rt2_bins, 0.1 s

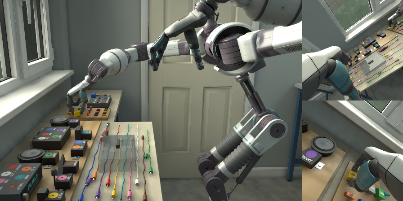R 839 19 46, 0 1 -100, 100 5 0, 7, tips 20 40 152, 24 81 155, 9 54 88. L 362 582 369, 0 0 -100, -100 0 0, 119, tips 22 14 152, 30 -130 154, 6 -130 154. Base. Camera 445 1503 487, 0 -97 -25, -100 0 0

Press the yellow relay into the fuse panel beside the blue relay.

0 128 128 132 128 128 128 255 128 128 128 128 128 128 128 128 128 128 128 128 128 128 128 0 128 128 128 128 128 128 128 128 128 128 128 128
